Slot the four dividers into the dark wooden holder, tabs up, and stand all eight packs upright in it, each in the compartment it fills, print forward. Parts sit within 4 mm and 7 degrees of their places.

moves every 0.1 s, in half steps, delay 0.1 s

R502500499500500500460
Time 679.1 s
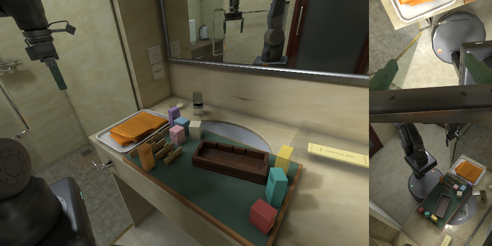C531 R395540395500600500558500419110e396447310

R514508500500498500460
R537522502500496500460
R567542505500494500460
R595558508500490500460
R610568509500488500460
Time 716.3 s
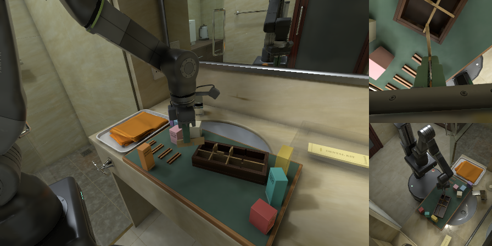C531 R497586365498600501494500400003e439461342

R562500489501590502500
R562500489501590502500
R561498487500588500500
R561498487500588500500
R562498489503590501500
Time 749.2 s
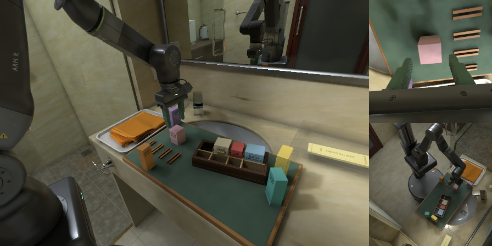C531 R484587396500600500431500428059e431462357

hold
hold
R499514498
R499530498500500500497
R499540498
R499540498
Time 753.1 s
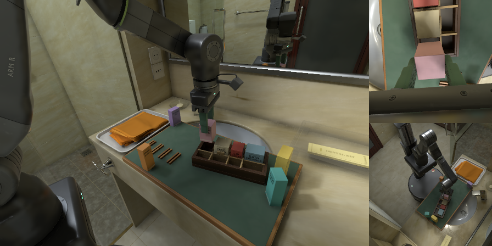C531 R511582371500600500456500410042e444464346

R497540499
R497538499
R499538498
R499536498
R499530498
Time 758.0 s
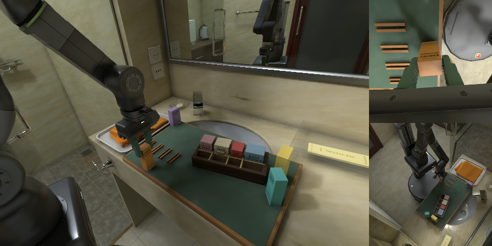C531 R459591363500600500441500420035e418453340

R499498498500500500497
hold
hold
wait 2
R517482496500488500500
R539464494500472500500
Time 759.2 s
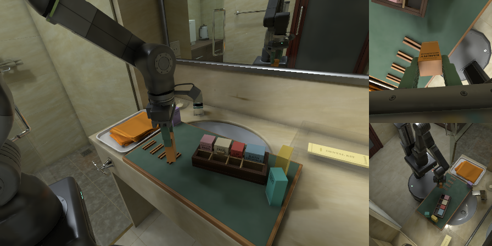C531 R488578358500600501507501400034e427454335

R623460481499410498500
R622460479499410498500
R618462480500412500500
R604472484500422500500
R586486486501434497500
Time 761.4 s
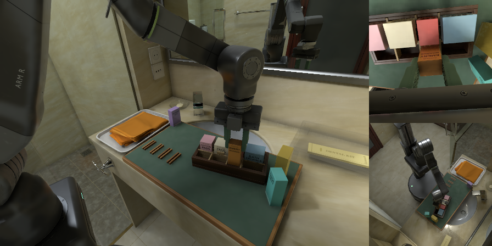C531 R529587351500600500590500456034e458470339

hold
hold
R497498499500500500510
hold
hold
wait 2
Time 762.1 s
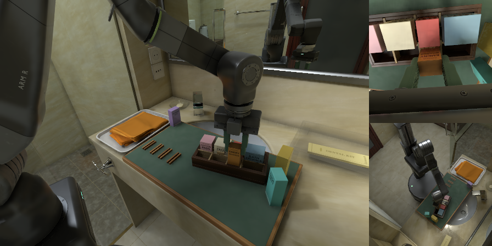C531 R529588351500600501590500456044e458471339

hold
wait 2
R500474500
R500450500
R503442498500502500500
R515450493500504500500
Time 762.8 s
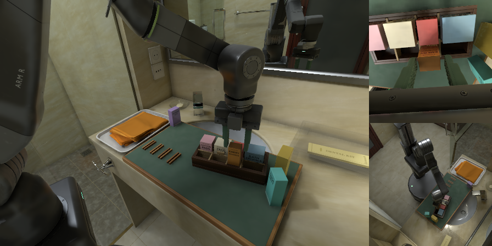C531 R529581351500600501590500456044e455468338

R549462481500512500500
R584472468500520500500
R604482462500524500500
R601488462500524500500
R578494470500520500500
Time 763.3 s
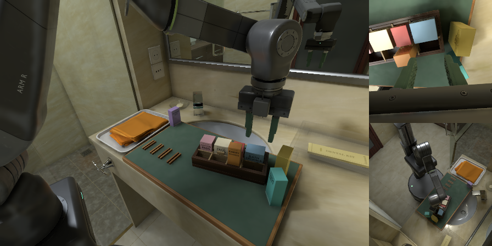C531 R548573344500600501582501442044e467477334

R551500480499514498500
R524510489
R506518498
R500512500
hold
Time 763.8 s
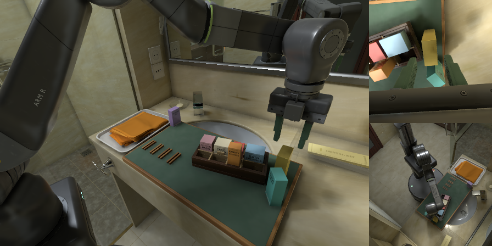C531 R558576340500600500577500436044e473482334

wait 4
R497498502
hold
hold
R496498500
hold
hold
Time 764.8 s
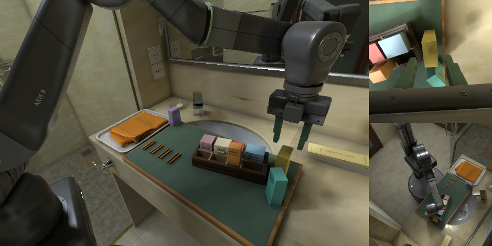C531 R558576340500600500577500436044e472482334

R498512501
R497528499500500500497
R497540499
R497540499
R497532499
R496524500500500500497
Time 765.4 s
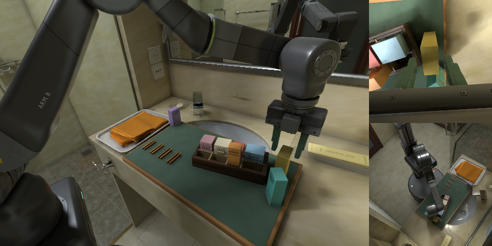C531 R558585340500600500577500436041e475485335

R497514502
R498504501500500500497
hold
R497496499500500500497
hold
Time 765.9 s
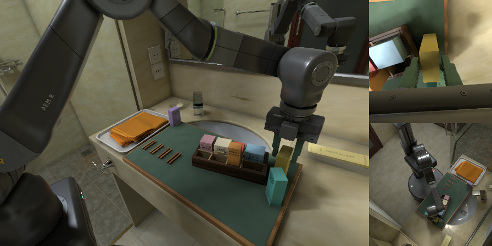C531 R558587340500600500577500436032e476486335

R498498501500500500497
hold
R497498499500500500497
hold
R497498499499500498497
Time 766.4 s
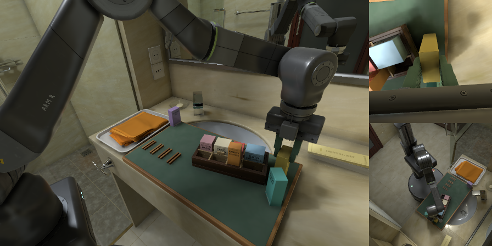C531 R558587340499600500577501436027e476486335

hold
hold
hold
R497474502
R497448502502502499500
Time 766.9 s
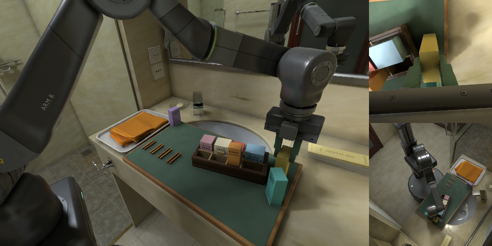C531 R558586340500600500577500436026e475485335

R496418500502504499500
R493402500500508500500
R486408504500526500500
R477428508500546500500
R468454509500564500500
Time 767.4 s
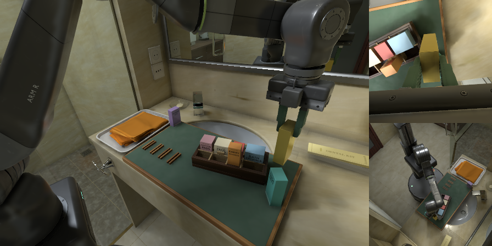C531 R556564341500600500562500422026e467477333

R460472511500576500500
R458482512501582502500
R459484510501584502500
R460486509500580500500
R461488510500574500500
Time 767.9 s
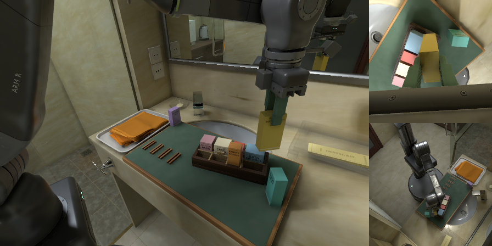C531 R545559344500600500492500400026e458469333

R468492509500562500500
R475498506500546500500
R486504504501528502500
R492508503501512502500
R496508500
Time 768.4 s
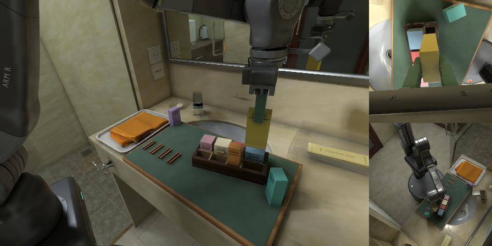C531 R540559346500600501456501410026e455467333

R497502499
R497498499499500498500
hold
hold
R498520501
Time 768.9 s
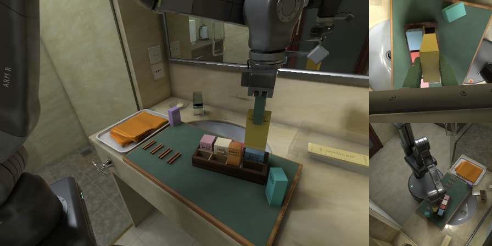C531 R540559346500600500456500410026e454467333

R498542501
R498558501
R497564499
R497556499
R497542499
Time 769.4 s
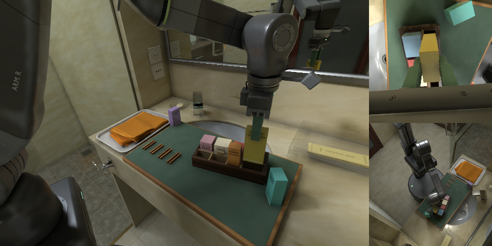C531 R540574346500600500456500410026e459471335

R498536501500500500500
R497536499
R497532499
R497526499
R498516501
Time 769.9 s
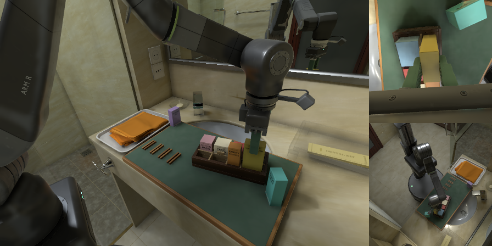C531 R540584346500600500456500410026e463474336

hold
hold
R498498501500500500509
hold
hold
hold
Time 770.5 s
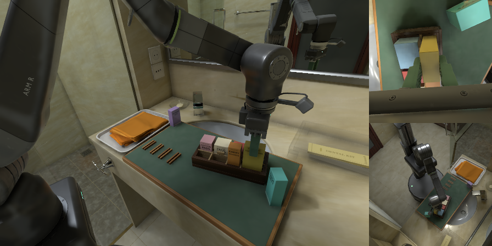C531 R540584346499600500456500410036e464474337

R497498499
hold
hold
R497478499
R497456499
R499446498
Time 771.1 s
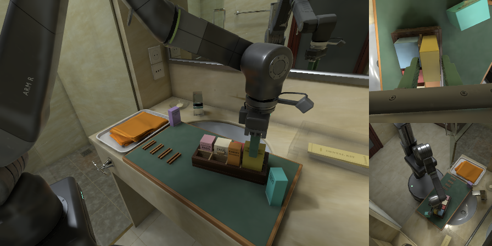C531 R540581346500600500456500410036e462473336

R500452493500496500522
R510468467500484500500
R519484441500472500500
R524500423500464500500
R526508422500462500500
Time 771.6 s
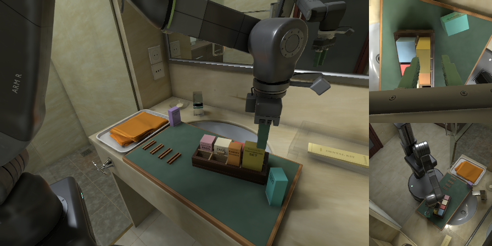C531 R543573337500600500470500405050e462471330

R521512437499470498500
R512512459499482498500
R504516481500490500500
R498518494
R498512501
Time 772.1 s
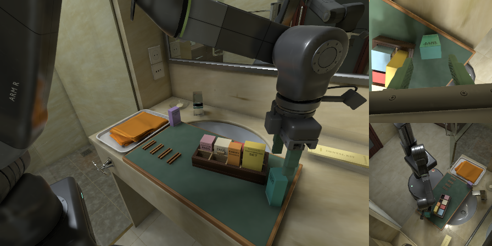C531 R548577324500600500490500401058e466474326

hold
hold
hold
R496514500
R496528500499502498497
R498538501
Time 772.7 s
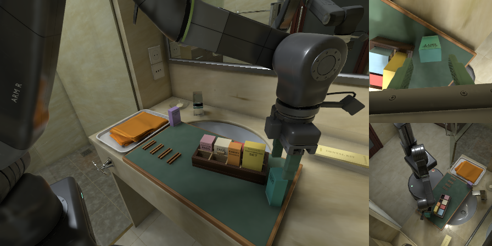C531 R547581324500600500490500401058e467475326

R498540501
R497536499
R497524499
R496512500500500500497
hold
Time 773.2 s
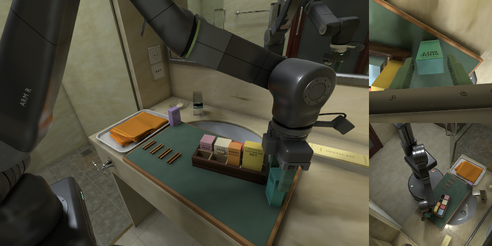C531 R548590324500600500489500401051e471479327

R498498501500500500497
hold
R497498499500500500497
hold
R497498499500500500497
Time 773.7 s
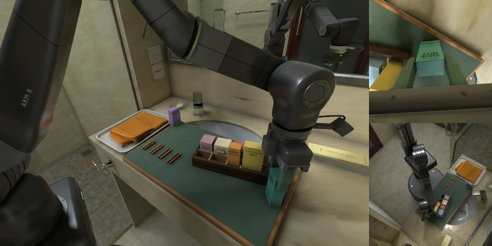C531 R547590324500600500489500401046e471479327

hold
R498498501500500500497
hold
R497498502502500499497
hold
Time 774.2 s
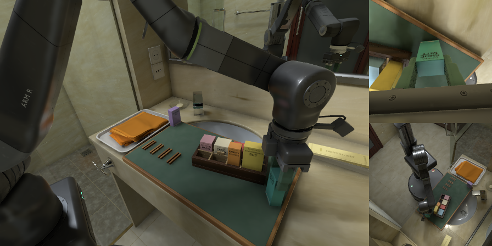C531 R548590325500600500489500401041e471479327

hold
R497498499
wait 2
R498470501
R498438501
R493404504499496498500
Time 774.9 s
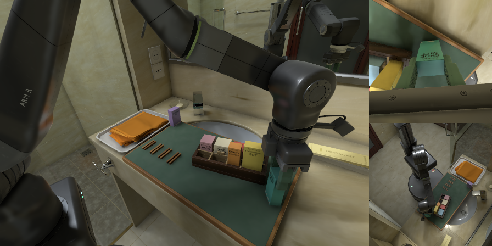C531 R548586325500600501489501401040e468476326

R488380508499492498500
R479372518500484500500
R466384529500474500500
R446420546498458501500
R430460561498442501500
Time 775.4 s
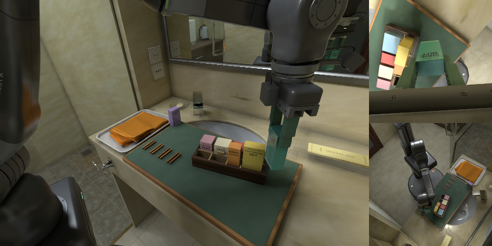C531 R542556330501600500506500400040e452464327

R417498574500430500500
R407524581501424502500
R403534585501420502500
R406536583500422500500
R418536569500434500500
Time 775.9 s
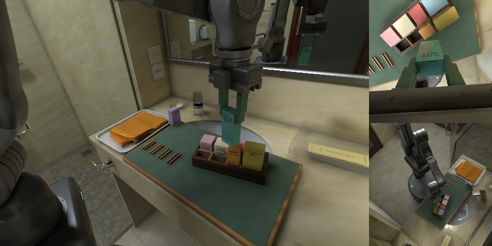C531 R519559351500600500568500427040e437457333

R436536552500448500500
R460536535501466502500
R477532519501482502500
R490520506
R496506500502498499500
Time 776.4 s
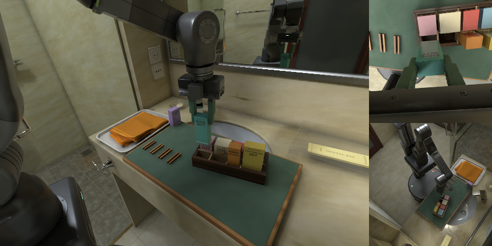C531 R506568362500600500590500456040e435457337

hold
hold
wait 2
R499498498
R501498497
hold
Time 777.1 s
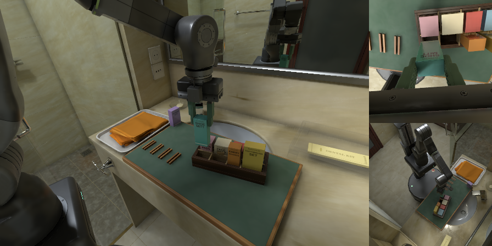C531 R506569362500600500590500456040e435457337

hold
hold
R497520499498500501500
R498542501
R498548501
R497544499
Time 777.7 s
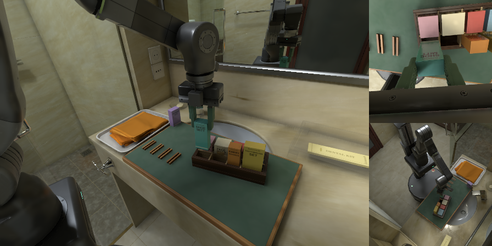C531 R507575362500600500590500456040e438459339

R497540499
R499538498
R499534498
R497530499
R497516499
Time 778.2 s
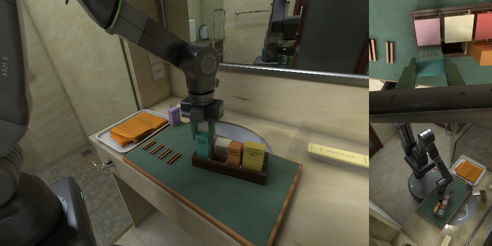C531 R507586362500600500590500456040e444463343

hold
R499500498
hold
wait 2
R499500498499500498510
hold
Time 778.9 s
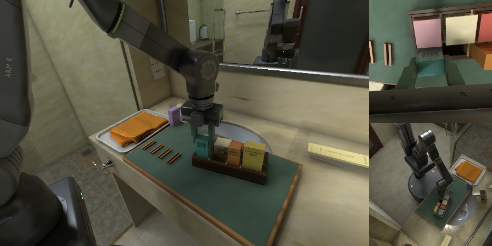C531 R507587362500600500590500456040e444463343

hold
hold
hold
hold
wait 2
R498474501
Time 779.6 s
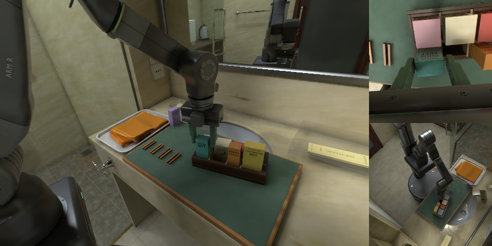C531 R507587362500600499590500456050e444463343

R498450501
R494430506500502500500
R490424518500504500493
R479440549500508500500
R467468578500512500500
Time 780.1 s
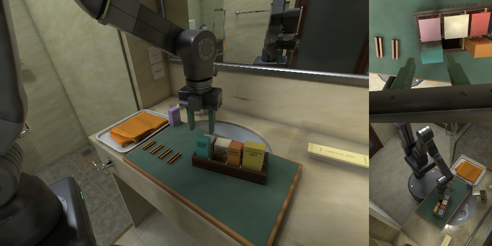C531 R505572365500600499589499454050e435458340

R459494600500514500500
R454508607501516502500
R452516611501516502500
R454518610502516499500
R454518610502516499500
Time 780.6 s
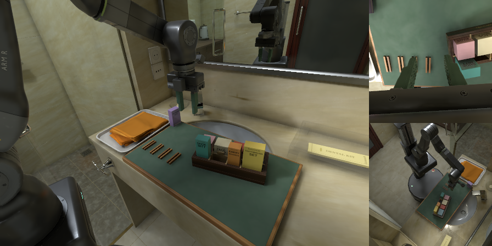C531 R494572394500600499581499442043e431461353

R454518610503516501500
R454518607503516501500
R456518602503516501500
R464518585502514499500
R473518562502510499500
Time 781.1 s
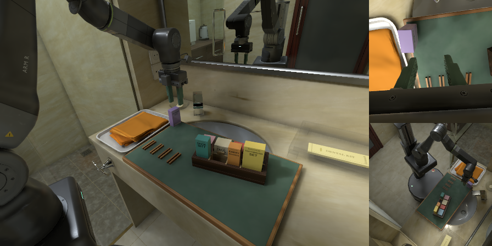C531 R483578423500600500572500430043e429468369

R485520533
R495520510501502502500
R498510501
R499502498
hold
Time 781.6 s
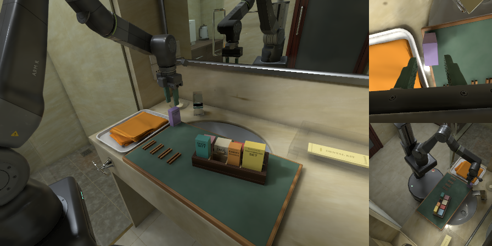C531 R480582430500600500569500427043e429471373

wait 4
R500498496
hold
R501498497
hold
hold
R501520497
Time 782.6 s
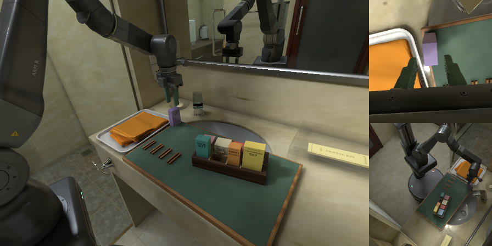C531 R480582430500600500569500428043e429471373

R501542497500500500497
R499548498
R499538498502500499500
R498522497
R500506496500500500497
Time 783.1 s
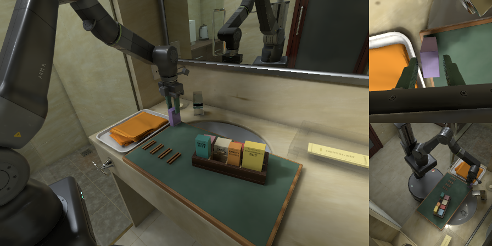C531 R480592430500600500569500428040e431475376

hold
R499498498500500500497
R499498498
R499498498502500499497
hold
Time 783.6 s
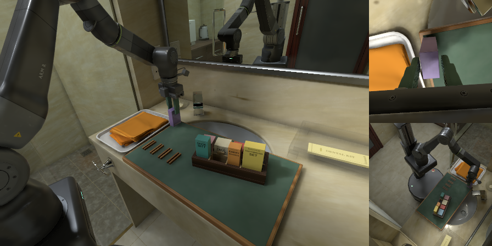C531 R480592430500600500569500428031e431475376

R499498498500500500497
hold
R501498497500500500497
hold
hold
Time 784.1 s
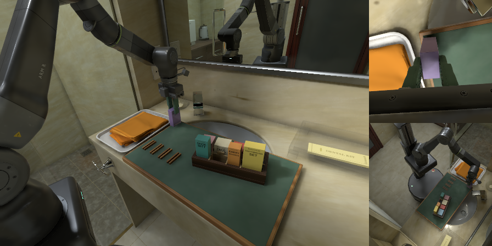C531 R480592429500600500569500428027e431475376

R499498498
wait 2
R506482487500506500500
R514464470500514500500
R529452441500526500500
R542448417500538500500
R549448402500544500500
